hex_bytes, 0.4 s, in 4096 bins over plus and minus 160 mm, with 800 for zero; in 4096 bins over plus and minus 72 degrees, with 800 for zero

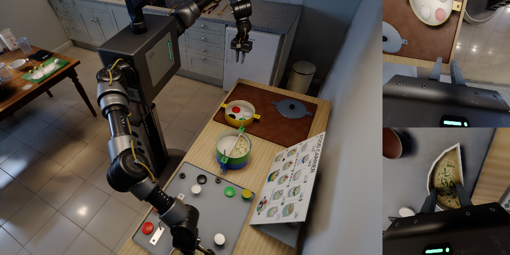R -72 971 204, 0 100 0, -19 0 -98, 46. L 234 721 1150, 0 100 1, -83 0 55, 22. Base. Camera 1013, -5 75 66, 100 7 0

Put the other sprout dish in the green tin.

8038007A8800800800807800800800800800800CD8800800800
